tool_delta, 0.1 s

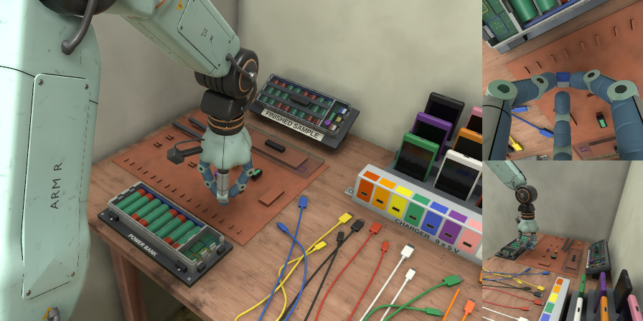R -10 550 599, 0 100 1, 7 -1 100, 15, tips 0 -16 146, 14 9 146, -13 7 146. Camera 608, 2 62 78, 100 -4 0

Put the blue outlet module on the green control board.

R507460500501501547498t500501499i499498499m500500500
